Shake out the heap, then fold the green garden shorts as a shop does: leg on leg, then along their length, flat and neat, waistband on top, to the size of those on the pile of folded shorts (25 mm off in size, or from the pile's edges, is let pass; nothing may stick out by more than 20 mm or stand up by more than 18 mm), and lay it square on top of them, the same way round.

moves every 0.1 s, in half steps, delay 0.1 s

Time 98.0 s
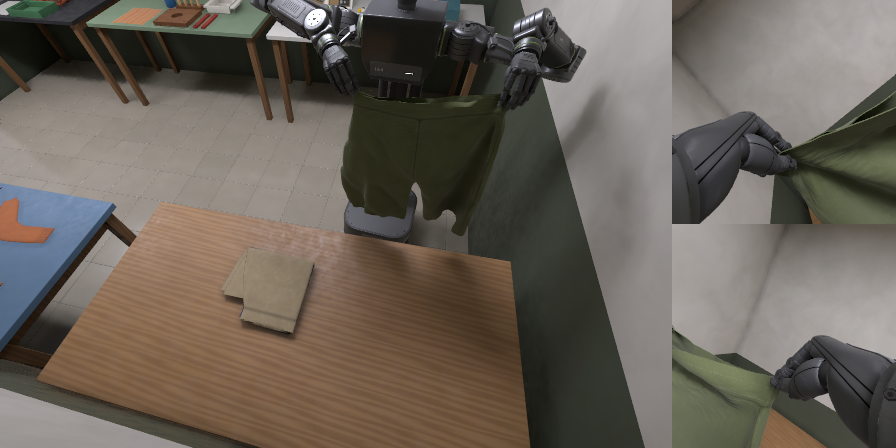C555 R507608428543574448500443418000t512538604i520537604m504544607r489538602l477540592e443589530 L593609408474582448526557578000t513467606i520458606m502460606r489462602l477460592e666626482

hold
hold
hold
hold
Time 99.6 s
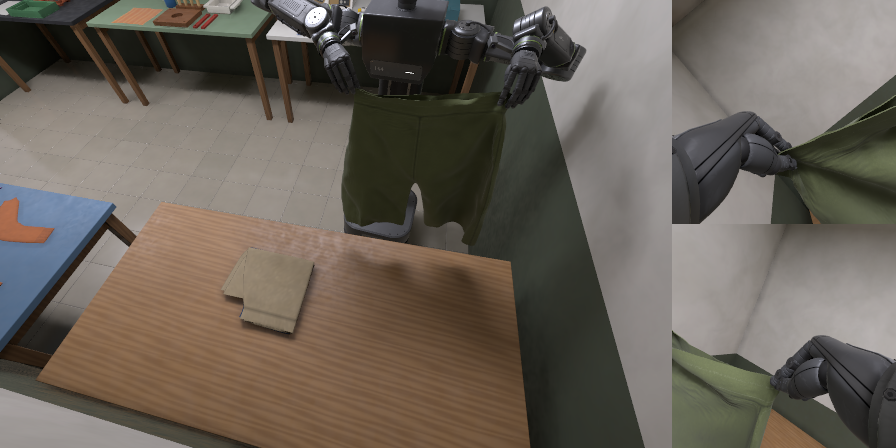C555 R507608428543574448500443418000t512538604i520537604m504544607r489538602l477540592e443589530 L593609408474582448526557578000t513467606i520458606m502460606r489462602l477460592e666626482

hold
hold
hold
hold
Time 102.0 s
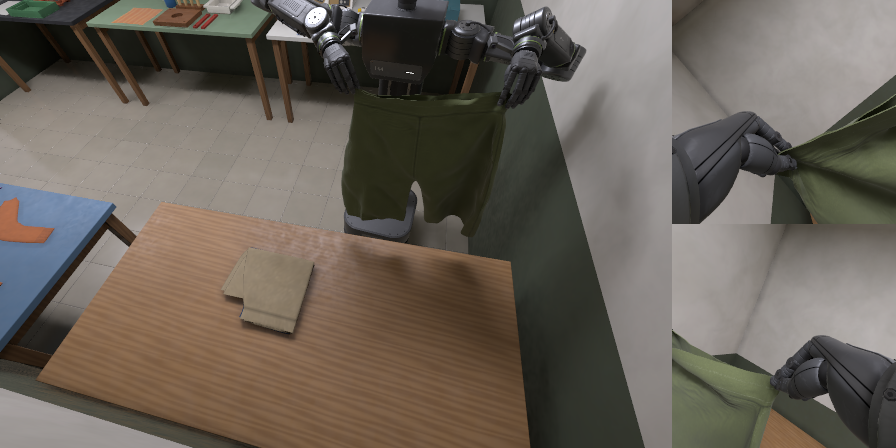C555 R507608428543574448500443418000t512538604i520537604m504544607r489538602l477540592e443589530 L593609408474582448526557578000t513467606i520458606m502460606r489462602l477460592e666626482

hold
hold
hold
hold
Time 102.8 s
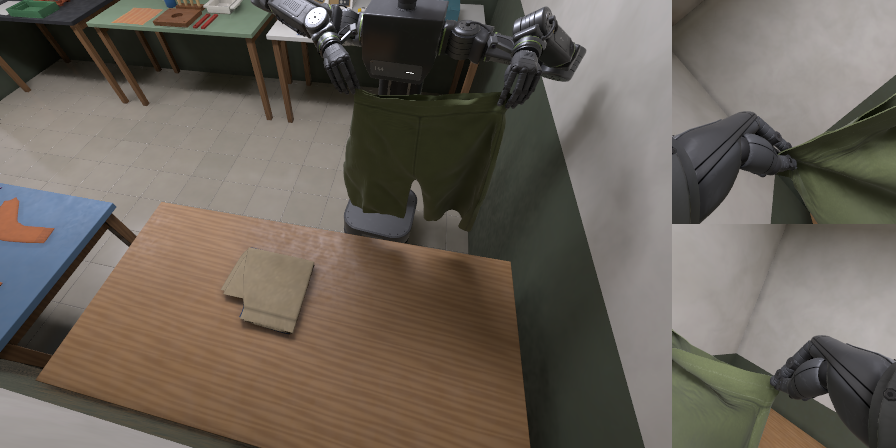C555 R507608428543574448500443418000t512538604i520537604m504544607r489538602l477540592e443589530 L593609408474582448526557578000t513467606i520458606m502460606r489462602l477460592e666626482

hold
hold
hold
hold
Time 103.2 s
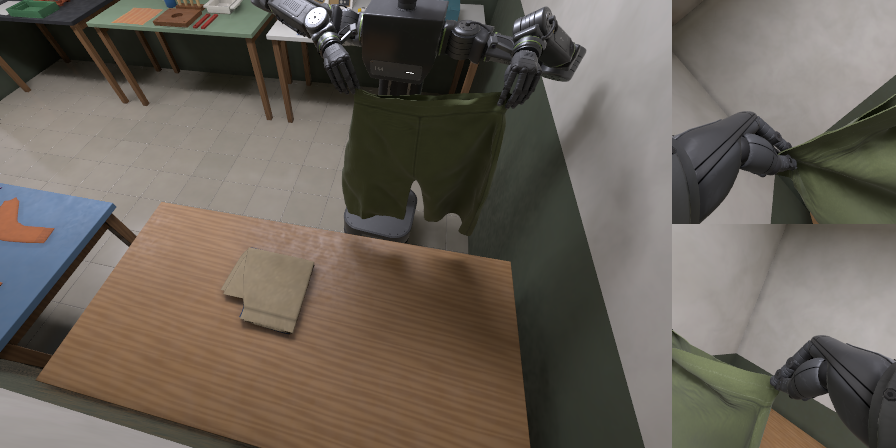C555 R507608428543574448500443418000t512538604i520537604m504544607r489538602l477540592e443589530 L593609408474582448526557578000t513467606i520458606m502460606r489462602l477460592e666626482

hold
hold
hold
R503504503503502500500 L504502505502498499500
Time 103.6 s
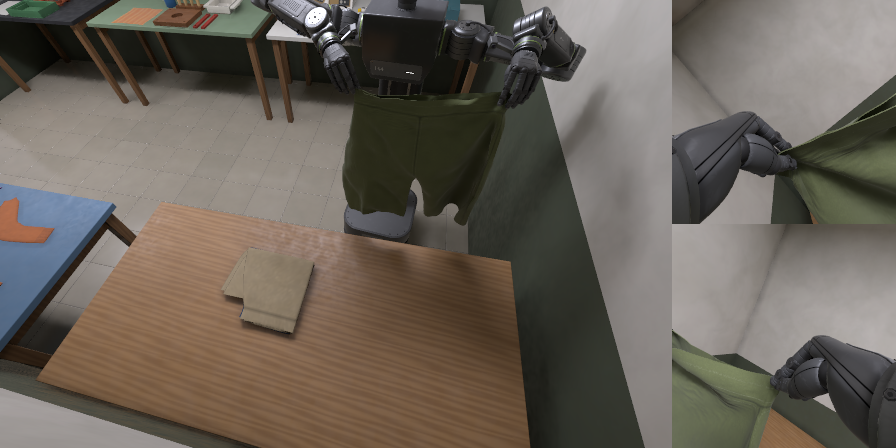C555 R507608428543574448500443418000t512538604i520537604m504544607r489538602l477540592e443589530 L593609408474582448526557578000t513467606i520458606m502460606r489462602l477460592e666626482

R510512502507504502500 L511510504505496496500
R521526503512508505500 L524524503511492491500
R530538501518512508500 L533538501516488488500
R530554501522514507500 L531554499521488487500
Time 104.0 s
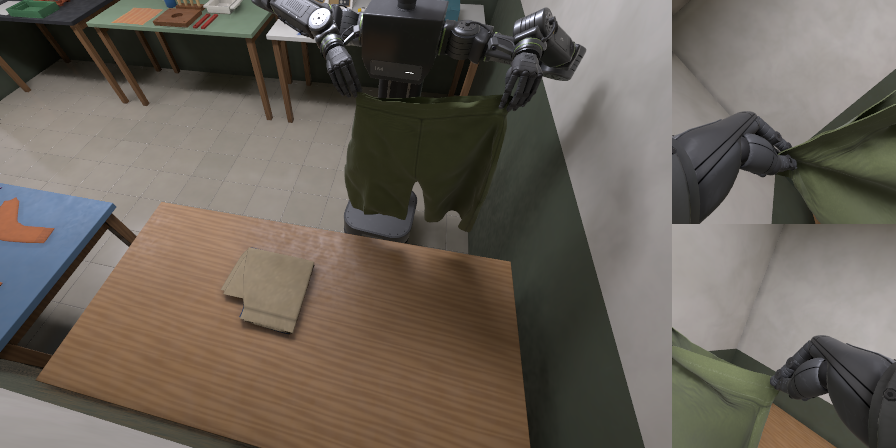C555 R509612428539578451498448415000t512538604i520537604m504544607r489538602l477540592e445588528 L596612408479585452525552582000t513467606i520458606m502460606r489462602l477460592e667626483

R523566499524512506500 L523566499521488487500
R513576499524508506500 L514574501521492490500
R507580499522506504500 L507578502519496491500
R504582502521504503500e516510467 L504580502519498491500
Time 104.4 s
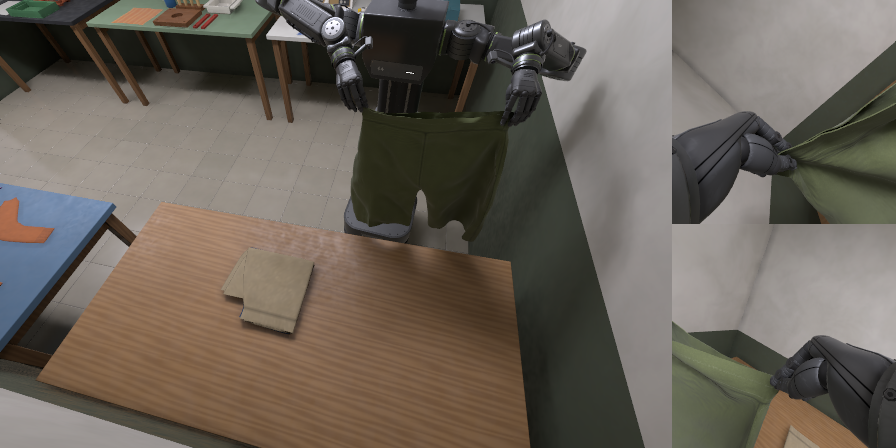C555 R513625427534586461494460408000t512539604i520537604m504544607r489538602l477540592e448588522 L600625407487591462523541588000t513467606i520458606m502460606r489462602l477460592e668627484

R504582502520504501500e515514466 L503582500520498493500
R504586502521504503500e515516466 L503584500520496493500
R504588502521506503500e515520463 L503588500520496493500
R503592500521506503500e514524461 L503592500518498493500
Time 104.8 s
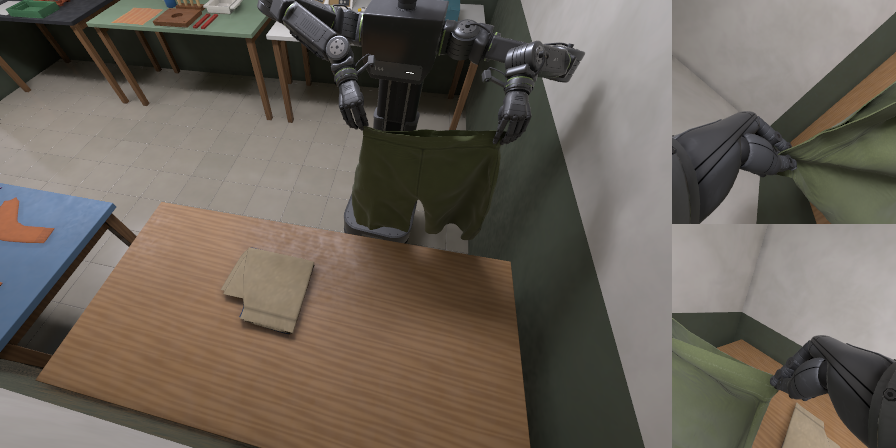C555 R514640427532590471492472404000t512539604i520537604m504544607r489538602l477540592e451590517 L601640407491596472523529593000t513467606i520458606m502460606r489462602l477460592e668629484

R501592502518504503500e514528461 L501592502518498493500
R501586502518504503500 L501586502518498493500
R500580503515504502500 L500578503516498494500
R500560503513502502500 L497558503512498495500
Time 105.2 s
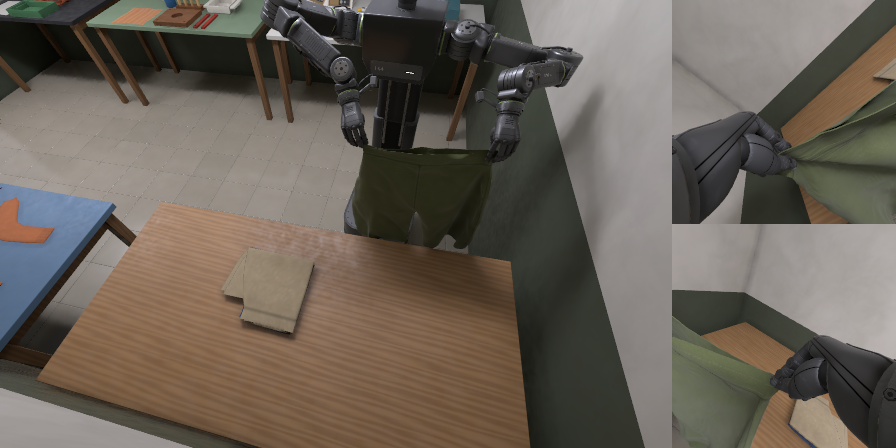C555 R514655427530593480490482402000t512539603i520537604m504544607r489538602l477540592e453595510 L602656407496598483523518596000t513467606i520458606m502460606r489462602l477460592e667631484

R498540504508502501500 L497540503509498498500
R498520504 L498520504
hold
hold
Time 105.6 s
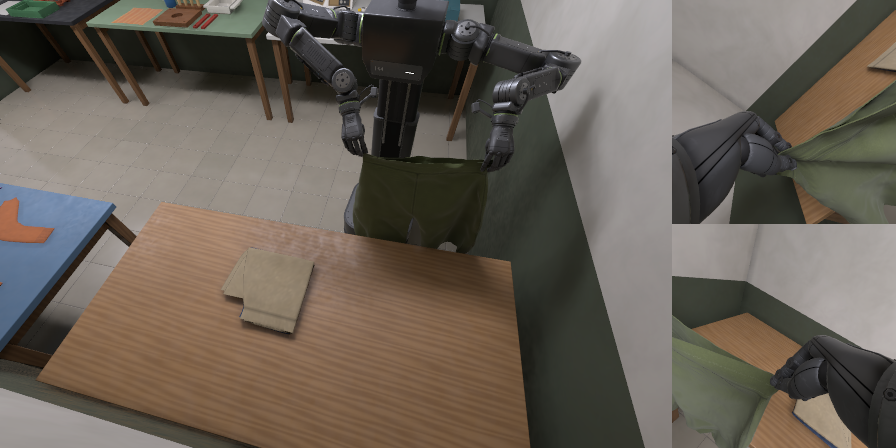C555 R514661427529594483489486402000t512539603i520537604m504544607r489538602l477540592e453597508 L601661407497599486522514596000t513467606i520458606m502460606r489462602l477460592e667633483

hold
hold
hold
hold
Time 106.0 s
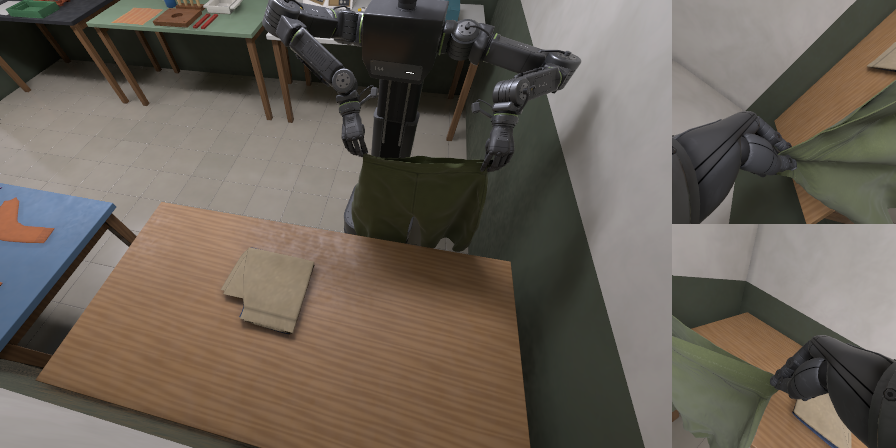C555 R514661427529594483489486402000t512539603i520537604m504544607r489538602l477540592e453597508 L602661407497599486522514596000t513467606i520458606m502460606r489462602l477460592e667633483

R498502504 L498500504
R498510504e502510499 L498508504e497510497
R498522504e503522500 L498520504e497522497
R498534504e503536500 L500534503e496538495
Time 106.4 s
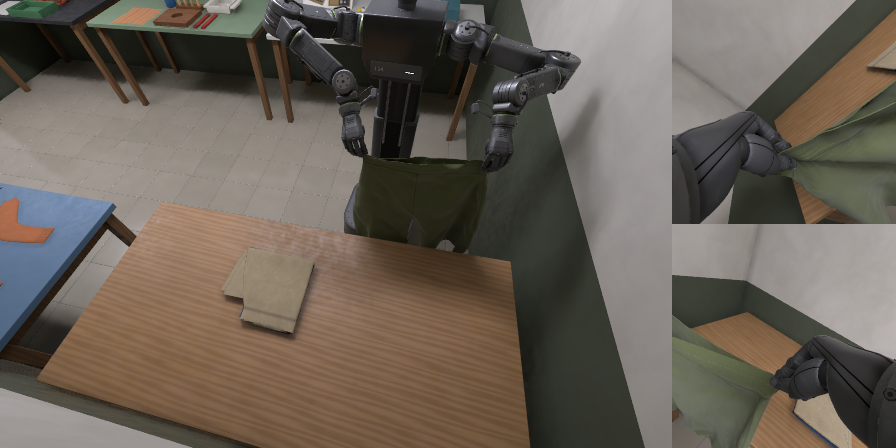C555 R514663427529594483489486402000t512539603i520537604m504544607r489538602l477540592e454599508 L601663407497599486522514596000t513467606i520458606m502460606r489462602l477460592e667634483

R497546503e502548499 L500546503e497550497
R497558503e500558497 L500556503e497556497
R498564504e499562496 L498562504e497558497
R498560504e500560497 L498558504e497556497
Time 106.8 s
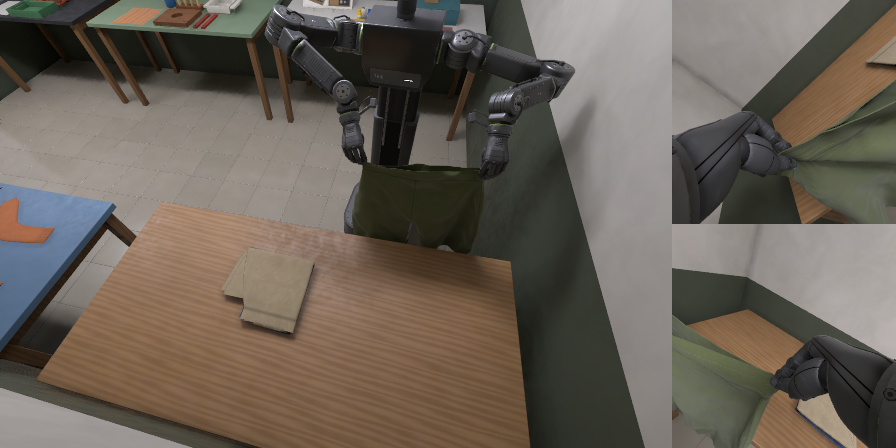C555 R514672427529594483489486402000t512539603i520537604m504544607r489538602l477540592e453608508 L602672407497599486522514596000t513467606i520458606m502460606r489462602l477460592e667643483

R498556504e500558497 L498556504e497556497
R498550504e502554499 L498550504e497554497
R498550504e502554499 L498550504e497556497
R498550504e502554499 L500550503e497556497
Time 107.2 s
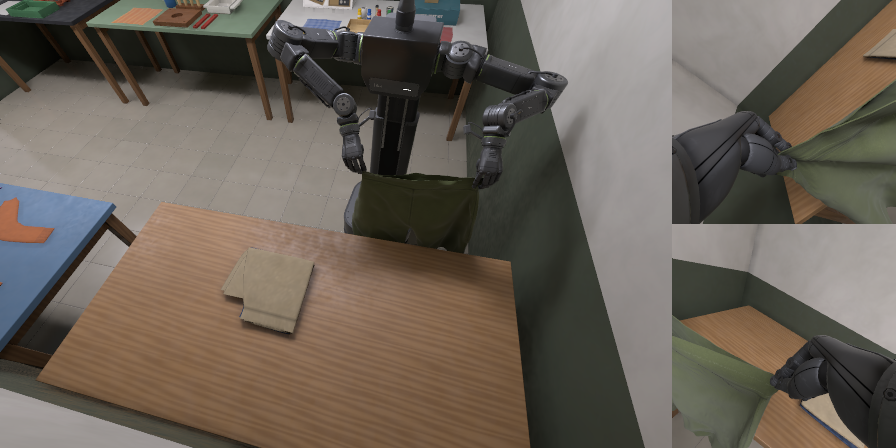C555 R514681427529594483489486402000t512539603i520537604m504544607r489538602l477540592e453615508 L601681407497599486522514596000t513467606i520458606m502460606r489462602l477460592e667649483

R498552504e502554499 L500550503e497556497
R498554504e502554499 L500552503e497556497
R498554504e502554499 L497552503e497556497
R498552504e502554499 L498552504e497556497
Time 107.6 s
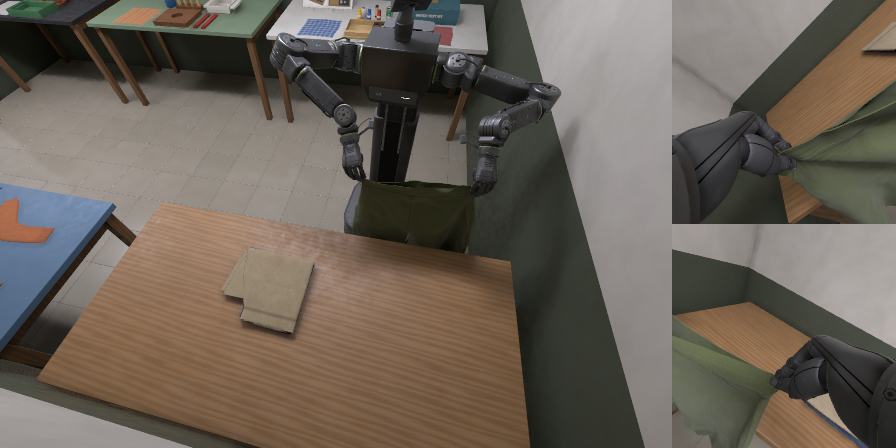C555 R514691427529594483489486402000t512539603i520537604m504544607r489538602l477540592e453626508 L601691407497599486522514596000t513467606i520458606m502460606r489462602l477460592e667661483

R500550503e502554499 L498548504e497554497
R500550503e502554499 L500550503e497554497
R498550504e502554499 L500550503e497554497
R497550503e502554499 L500550503e497556497
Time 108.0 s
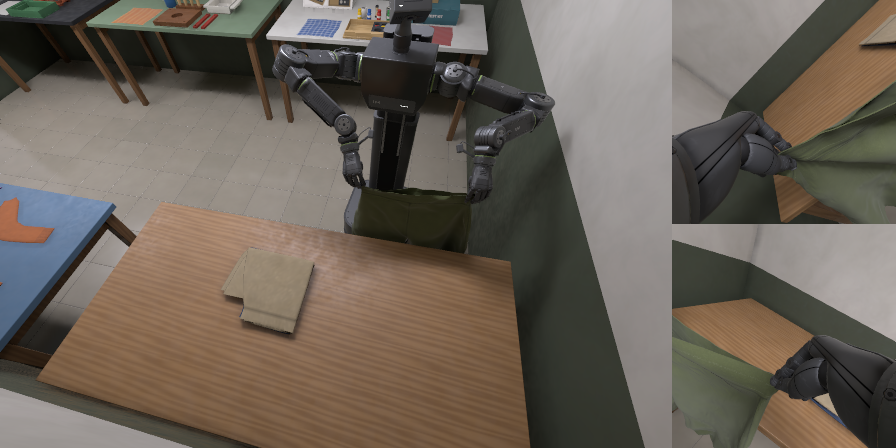C555 R514699427529594483489486402000t512539603i520537604m504544607r489538602l477540592e454633508 L601699407497599486522514596000t513467606i520458606m502460606r489462602l477460592e667668483

R497550503e502554499 L500548503e497556497
R497548503e502552499 L498546504e497556497
R498542504e503546500 L498540504e496552495
R498530504e503536503 L498530504e496542495
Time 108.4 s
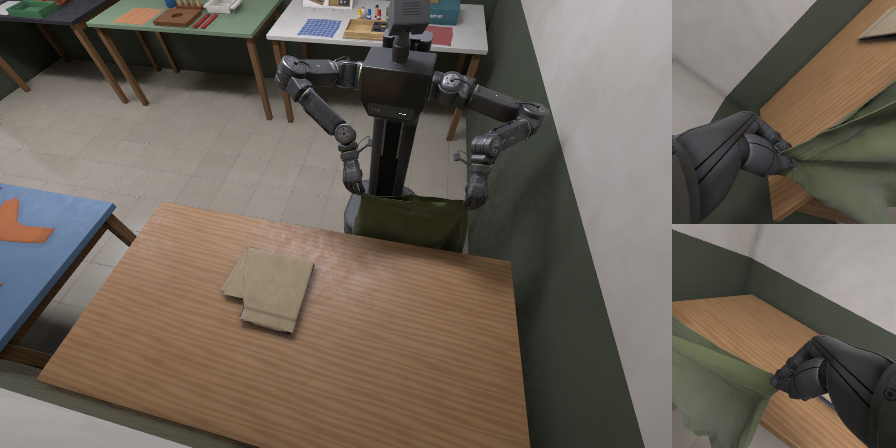C555 R514709427529594483489486402000t512539603i520537604m504544607r489538602l477540592e453644508 L601709407497599486522514596000t513467606i520458606m502460606r489462602l477460592e667679483

hold
L500504503
R500500503
hold
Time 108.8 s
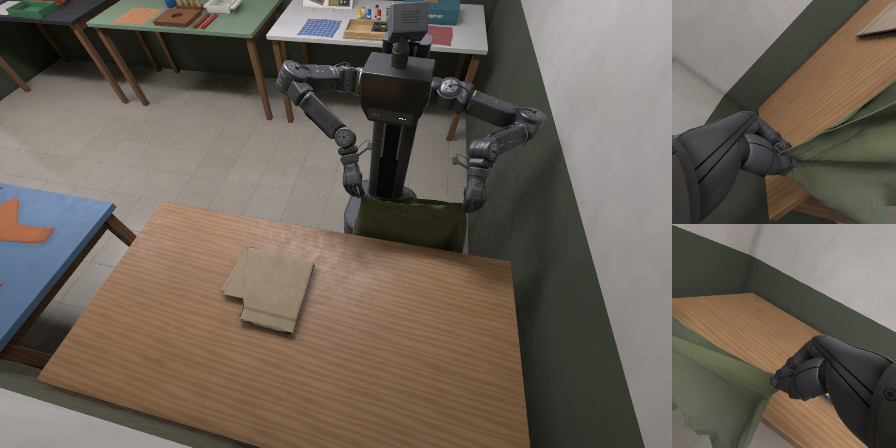C555 R514711427529594483489486402000t512539603i520537604m504544607r489538602l477540592e454647509 L601711407497599486522514596000t513467606i520458606m502460606r489462602l477460592e667682483

hold
hold
hold
hold
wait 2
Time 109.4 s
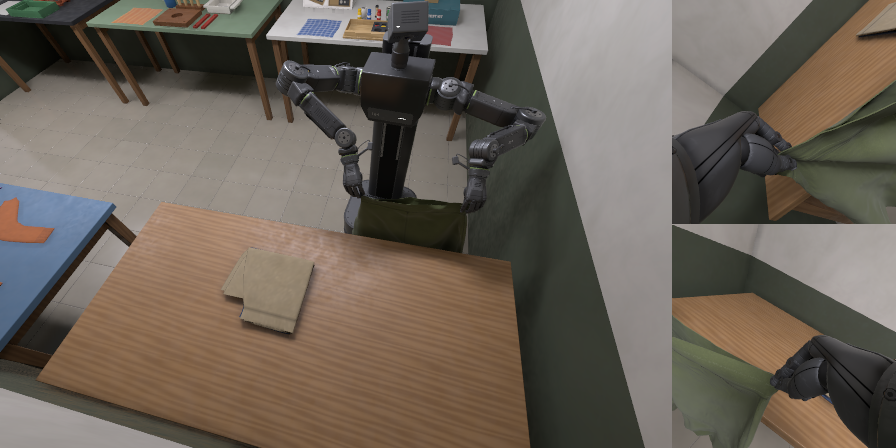C555 R514711427529594483489486402000t512539603i520537604m504544607r489538602l477540592e454647508 L601711407497599486522514596000t513467606i520458606m502460606r489462602l477460592e667682483

hold
hold
R497504503 L498504501
R497512500 L497510497
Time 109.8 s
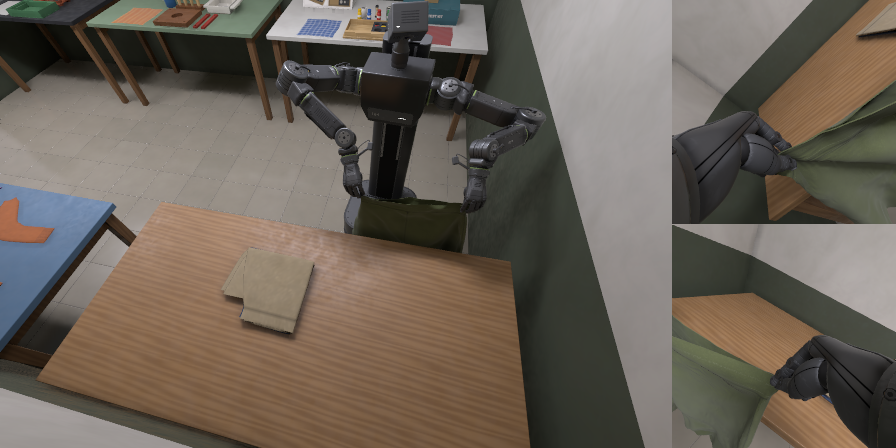C555 R514711427529594483489486402000t512539603i520537604m504544607r489538602l477540592e454647508 L602711407497599486522514596000t513467606i520458606m502460606r489462602l477460592e667682483

R495526494 L496524493
R495538488 L494536487
R493550480 L494548481
R492556475 L492554475
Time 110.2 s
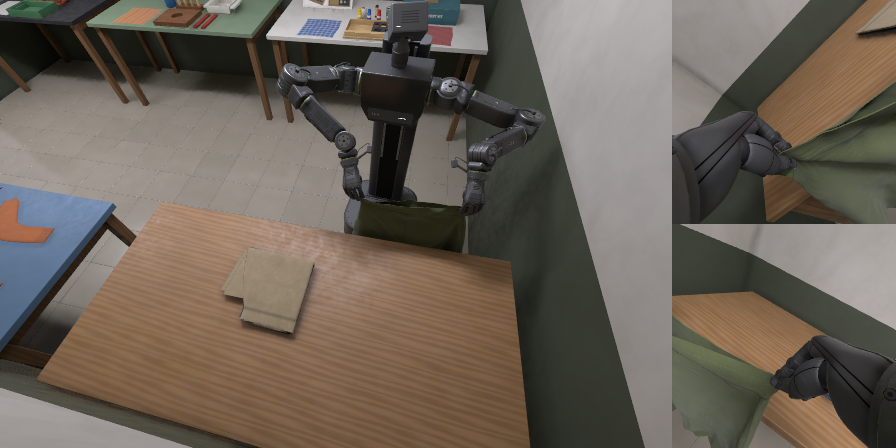C555 R514715426529594483489486402000t512539603i520537604m504544607r489538602l477540592e454649507 L601715406497599487522514596000t513467606i520458606m502460606r489462602l477460592e666683482

R491558471 L492558473
R491558471 L491556468
R491556468 L491554465
R490554464 L491552463
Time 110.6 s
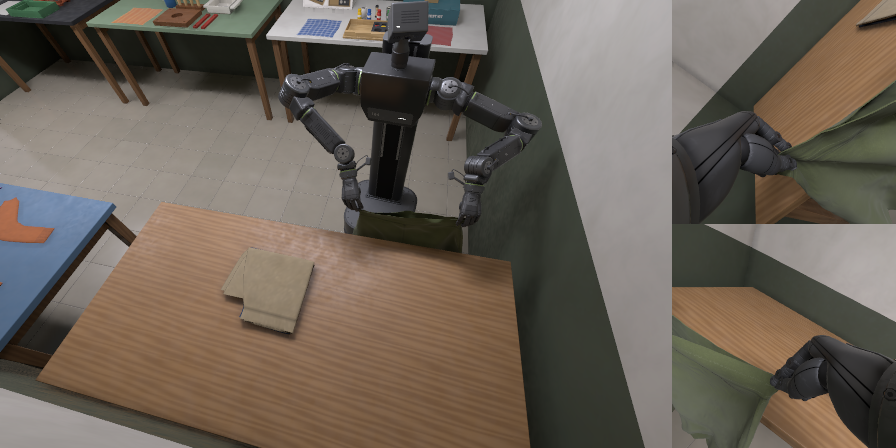C555 R513725421529594484489486402000t512539603i520537604m504544607r489538602l477540592e455657502 L600725401497599487522514596000t513467606i520458606m502460606r489462602l477460592e664687480

R489550460 L490552461
R487548455 L489548457
R486544454 L488544452
R486542451 L488540450499500498500
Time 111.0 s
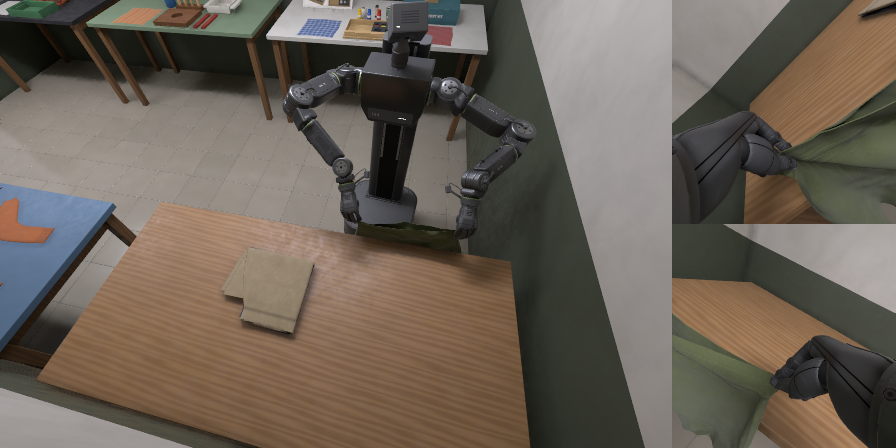C555 R511735412529594484489486401000t512539603i520537604m504544607r489538602l477540592e459665497 L598735392497599487522514596000t513467606i520458606m502460606r489462602l477460592e658693474

R485538447503500503500 L485536447502500499500
R485530444505502506500e555526463 L487530445503500497500
R487522445506502510500e553530467 L485524447506500498500
R489516451506502510500e544542472 L486518451
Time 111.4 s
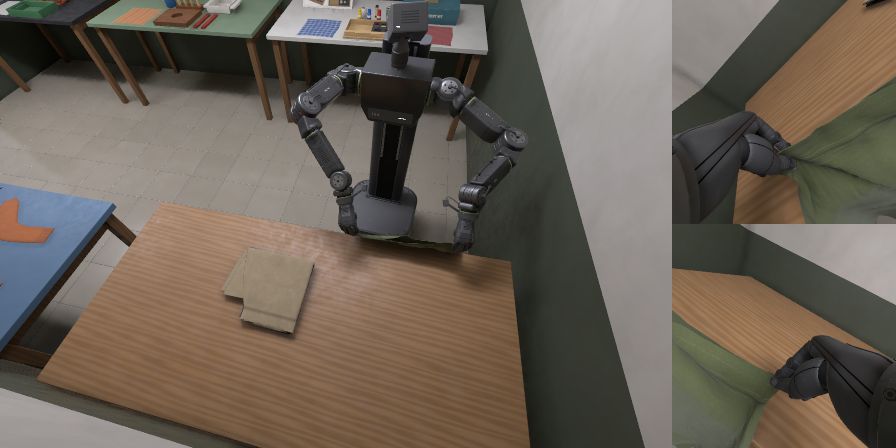C555 R508742403528595486490488401000t512539603i520537604m504543607r489538602l477540592e467669491 L596741383497599489523512597000t513467606i520458606m502460606r489462602l477460592e650697468

R491510463 L488510462504500499500
R493506477504500505500 L492504475
R495502488 L497500487
hold
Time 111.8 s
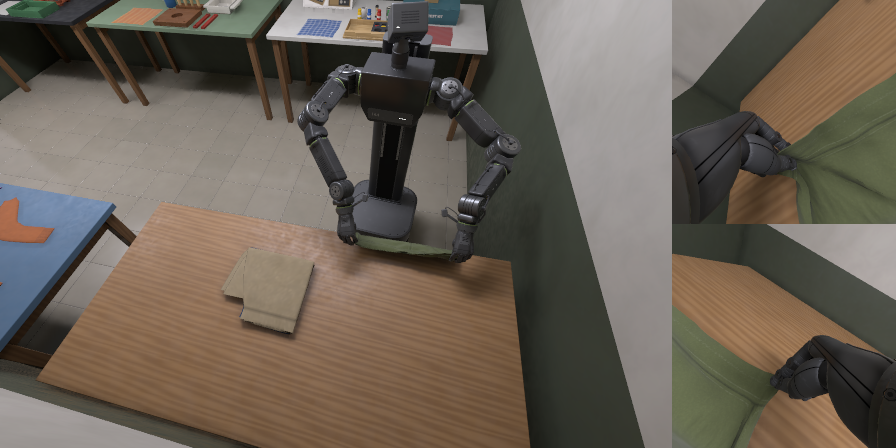C555 R507744396524597489490491401000t512539603i520537604m504543607r489538602l477540592e472674489 L594744376498600492523509597000t513467606i520458606m502460606r489462602l477460592e644698464

hold
L498496501
hold
hold
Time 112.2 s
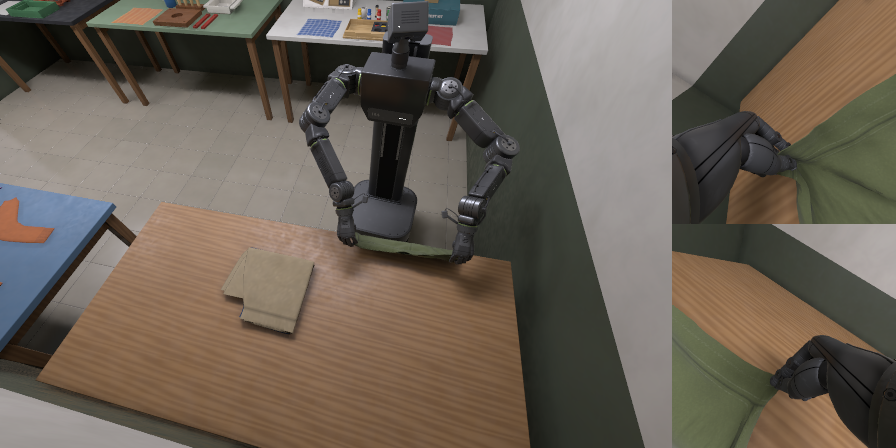C555 R507744396523597489490492401000t512539603i520537604m504543607r489538602l477540592e472674488 L594744376498600491523509597000t513467606i520458606m502460606r489462602l477460592e644698464

hold
hold
hold
hold
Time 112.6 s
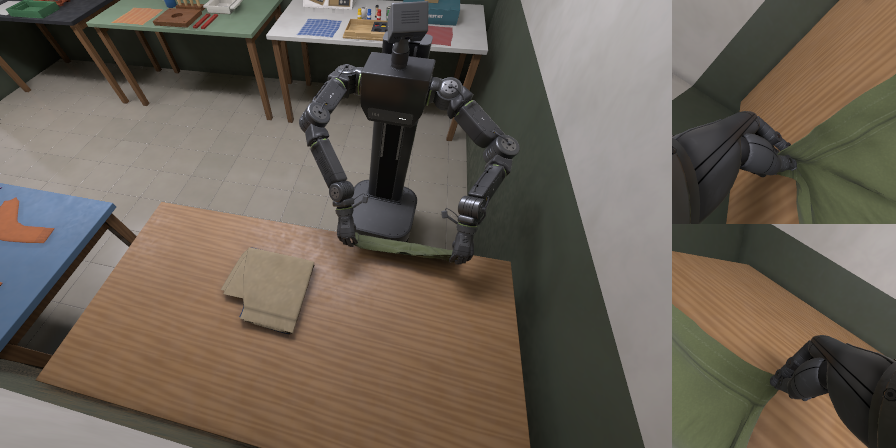C555 R507744396523597489490492401000t512539603i520537604m504543607r489538602l477540592e472674488 L594744376498600491523509597000t513467606i520458606m502460606r489462602l477460592e644698464

hold
hold
hold
B504500500
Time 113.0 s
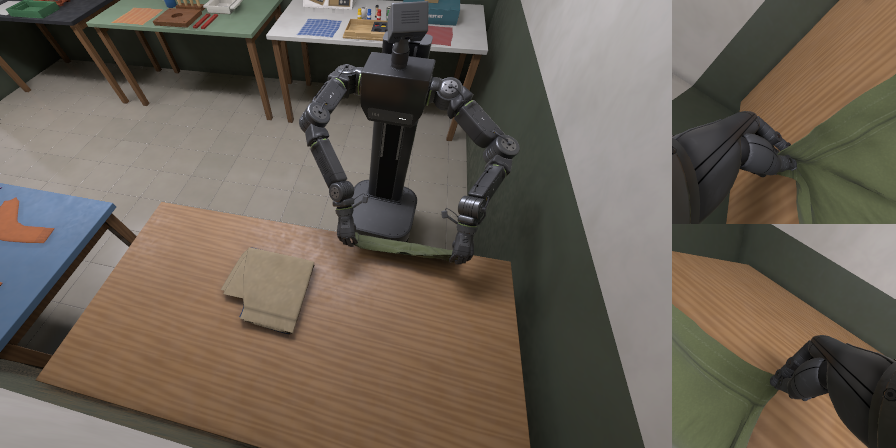C555 R507744396523597489490492401000t512539603i520537604m504543607r489538602l477540592e472674488 L594744376498600491523509597000t513467606i520458606m502460606r489462602l477460592e644698464

B512501500
B523502500
B533503500
B542504501
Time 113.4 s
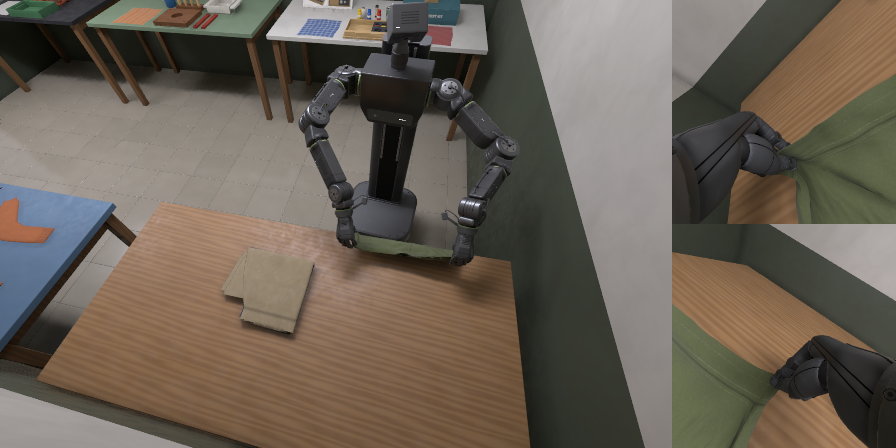C555 R506743392523597489490491401000t512539603i520537604m504543607r489538602l477540592e471675484 L593743372498600491523509597000t513467606i520458606m502460606r489462602l477460592e643698460

B547505501
B551505501
B551505500
B550505500
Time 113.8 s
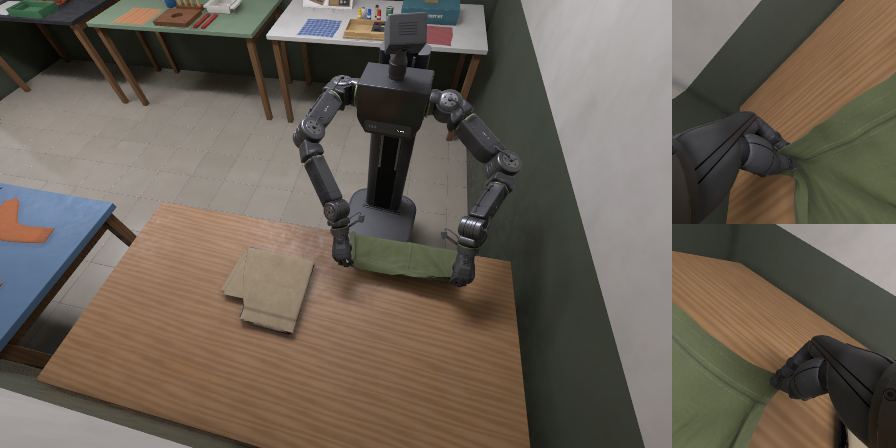C555 R502744373523597489490492401000t512539603i520537604m504543607r489538602l477540592e467675465 L589744353498600491523509597000t513467606i520458606m502460606r489462602l477460592e639698441

B546504500
B541503501
B533503501
B524502500
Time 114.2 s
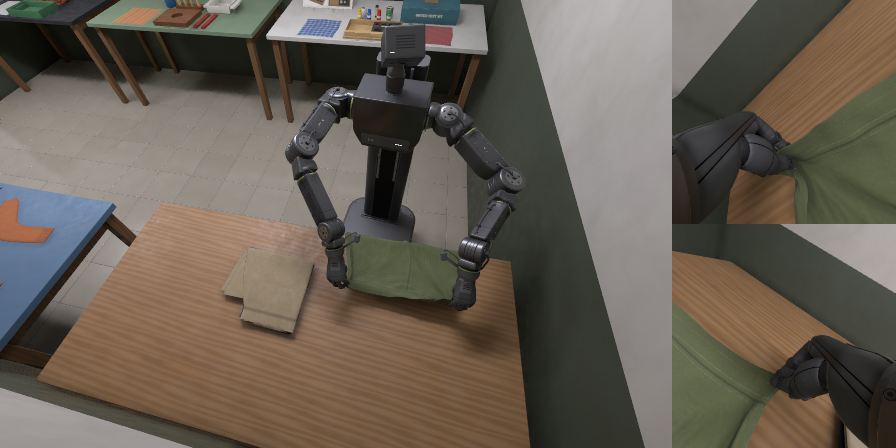C555 R498744353523597490490492401000t512539603i520537604m504543607r489538602l477540592e463674446 L585744333498600491523509597000t513467606i520458606m502460606r489462602l477460592e635698422

B513501500
hold
hold
hold
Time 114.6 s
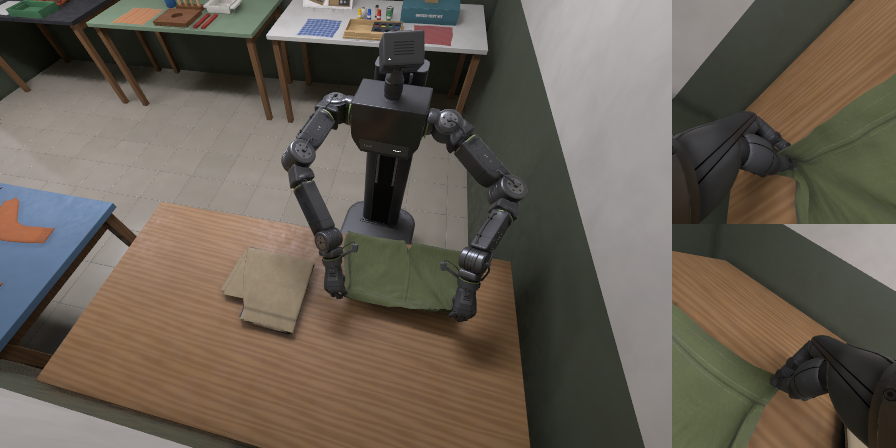C555 R496744346523597490490492401000t512539603i520537604m504543607r489538602l477540592e461674439 L584744327498600491522509597000t513467606i520458606m502460606r489462602l477460592e634698416

hold
hold
hold
hold
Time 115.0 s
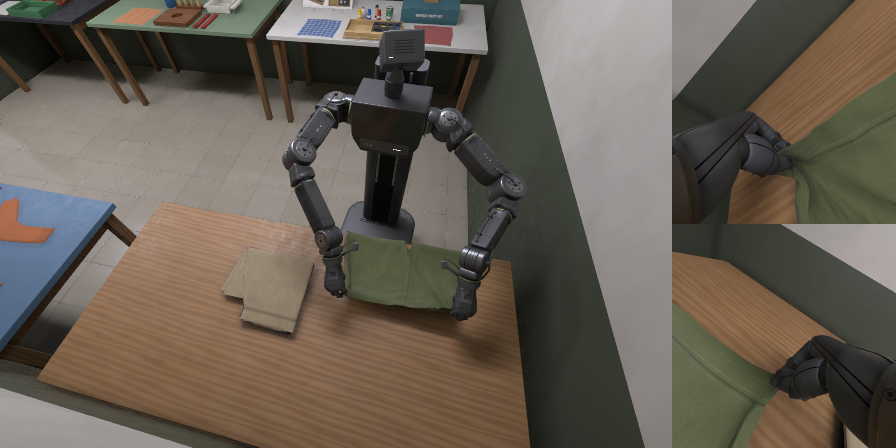C555 R496744347523597489490492401000t512539603i520537604m504543607r489538602l477540592e461674439 L584744327498600491522509597000t513467606i520458606m502460606r489462602l477460592e633698416

hold
hold
hold
hold
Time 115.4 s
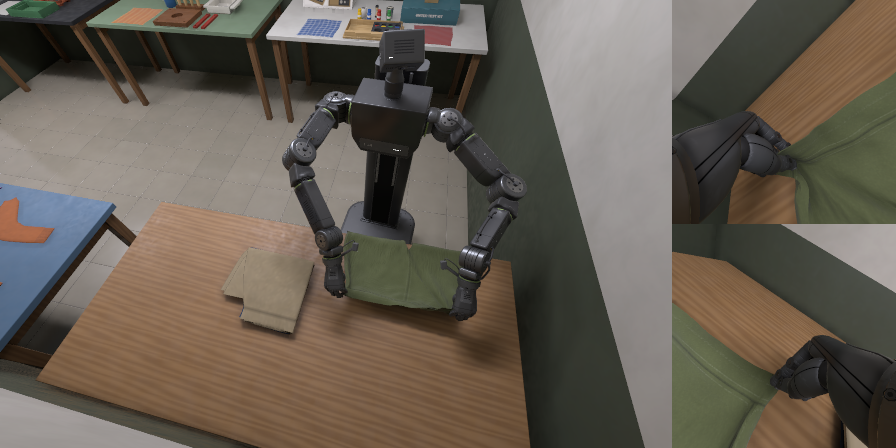C555 R496744347523597489490491401000t512539603i520537604m504543607r489538602l477540592e461674439 L584744327498600491522509597000t513467606i520458606m502460606r489462602l477460592e634698416

hold
hold
hold
hold
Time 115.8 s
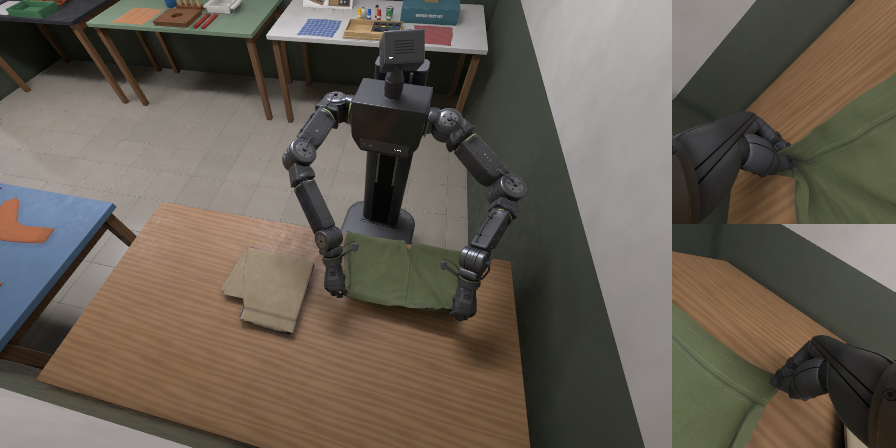C555 R496744347523597489490492401000t512539603i520537604m504543607r489538602l477540592e461674439 L584744327498600491522509597000t513467606i520458606m502460606r489462602l477460592e634698416

hold
hold
hold
hold
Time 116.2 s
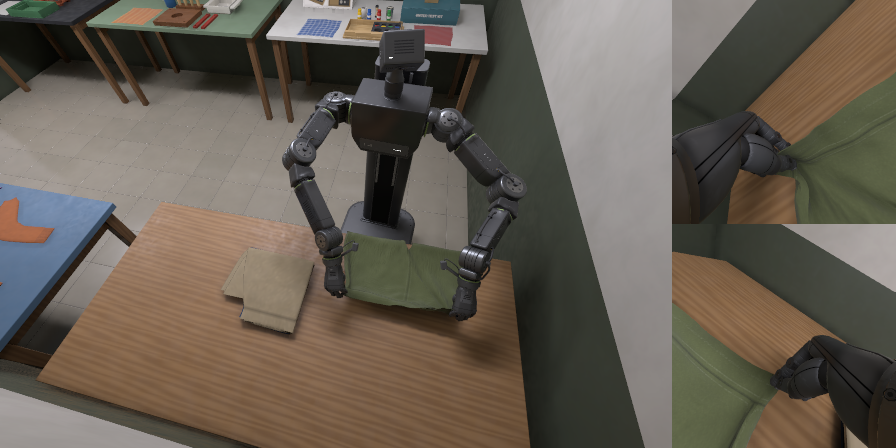C555 R496744347523597489490492401000t512539603i520537604m504543607r489538602l477540592e461674439 L584744327498600491522509597000t513467606i520458606m502460606r489462602l477460592e634698416

B501500500
B506501500
B516501500
B528502500
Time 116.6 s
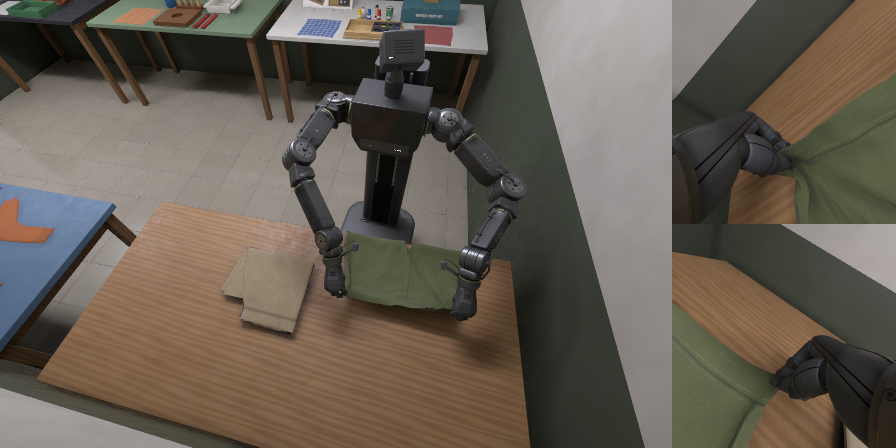C555 R496743346523597489490491401000t512539603i520537604m504543607r489538602l477540592e461674437 L584743326498600491522509597000t513467606i520458606m502460606r489462602l477460592e633698413

R497502497 B537503500
B544504500
B549505500
B551505500
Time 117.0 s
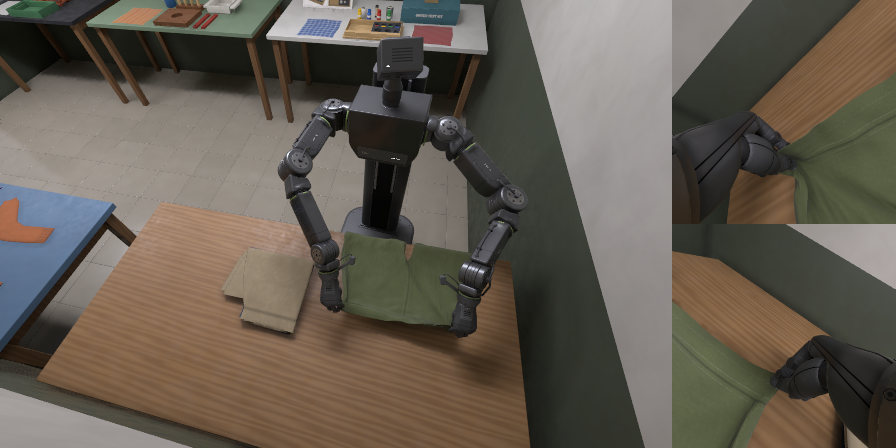C555 R493744330523597490490492401000t512539603i520537604m504543607r489538602l477540592e457675419 L580744310498600491522509597000t513467606i520458606m502460606r489462602l477460592e629698396

B549505500
B545504500
B539503500
B531502500
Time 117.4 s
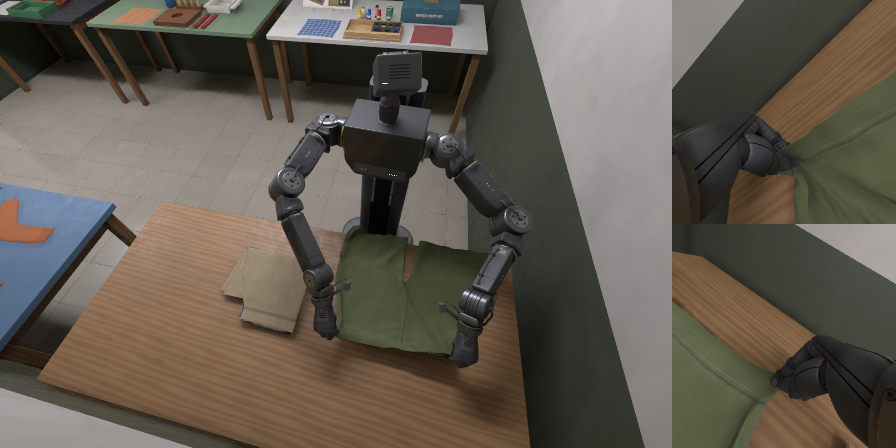C555 R488744310523597490490492401000t512539603i520537604m504543607r489538602l477540592e452674401 L576744290498600491522509597000t513467606i520458606m502460606r489462602l477460592e625698377

B520502500
B509501500
hold
hold
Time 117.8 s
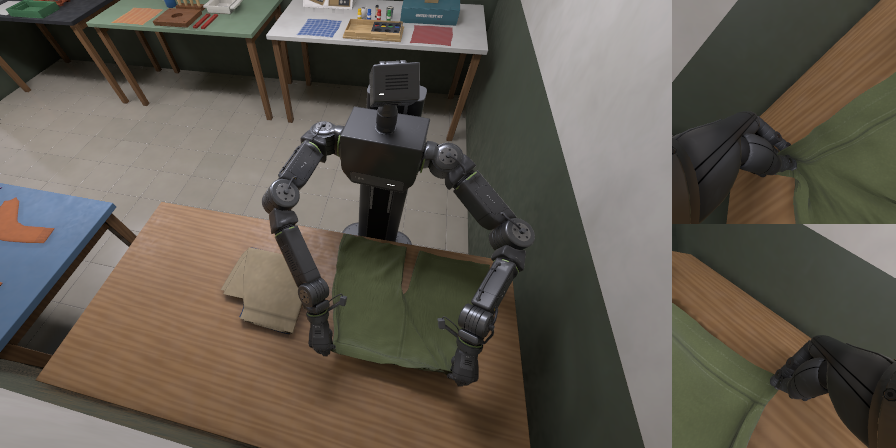C555 R486744302523597490490492401000t512539603i520537604m504543607r489538602l477540592e451674395 L574744283498600491522509597000t513467606i520458606m502460606r489462602l477460592e624698372

hold
hold
hold
hold
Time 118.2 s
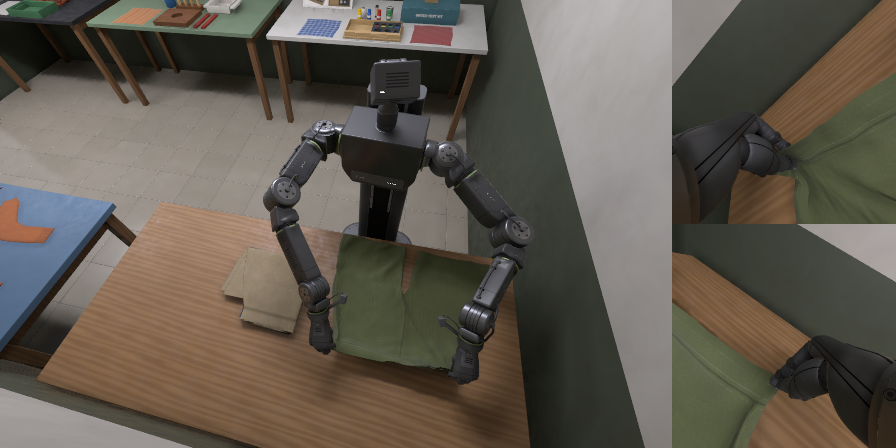C555 R487744303523597489490492401000t512539603i520537604m504543607r489538602l477540592e451674396 L574744283498600491522509597000t513467606i520458606m502460606r489462602l477460592e623698372

hold
hold
hold
hold
